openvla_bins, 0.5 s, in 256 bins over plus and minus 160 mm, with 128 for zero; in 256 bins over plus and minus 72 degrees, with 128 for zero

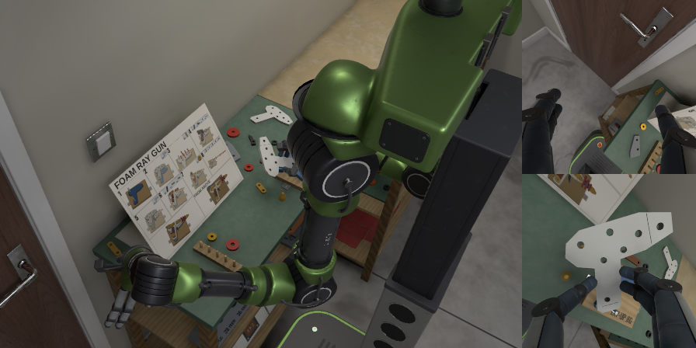R 77 -41 1618, -40 25 88, -7 -97 25, 30, tips 0 -25 145, 12 23 146, -12 22 147. L -313 254 1111, -52 53 68, -7 -81 58, 126, tips 0 75 145, 12 -74 147, -12 -74 147. Base. Camera 1281, 3 -68 -73

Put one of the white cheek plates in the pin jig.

154 109 162 86 180 171 31 128 128 128 128 128 128 128 128 128 128 128 128 128 128 128 255 128 128 128 128 128 128 128 128 128 128 128 128
